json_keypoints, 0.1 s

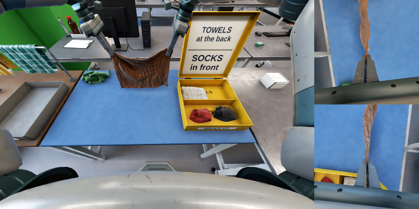R 730 -64 326, 0 29 -96, 100 0 0, 3. L 728 267 326, 0 -29 -96, -100 0 0, 3. Base. Head 0 54. Camera 130 1 651, 58 0 -82, 0 -100 0
{"right": {"points": [729.7, -99.7, 440.9, 718.1, -64.4, 326.2, 741.2, -64.4, 326.3]}, "left": {"points": [728.3, 301.6, 440.8, 717.0, 266.9, 325.9, 740.0, 266.8, 326.0]}, "base": [0.0, 0.0, 0.000], "head": [0.000, 0.949]}

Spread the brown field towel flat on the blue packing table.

{"right": {"points": [723.2, -100.1, 410.0, 712.7, -64.8, 295.3, 733.7, -64.7, 295.3]}, "left": {"points": [721.7, 301.7, 410.2, 711.3, 266.7, 295.4, 731.9, 266.6, 295.4]}, "base": [0.0, 0.2, 0.000]}
